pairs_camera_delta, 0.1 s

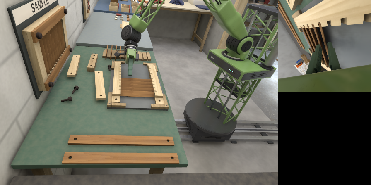R -51 -90 975, -2 99 -13, -14 12 98, 18. Base. Camera 564, 11 -79 -60

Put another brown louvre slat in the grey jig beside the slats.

position x=-2 y=-40 z=+18 rotation rx=+3.2 ry=-7.2 rz=-1.5 grip=+1 | base forward=+0 left=+0 turn_left=+0.0
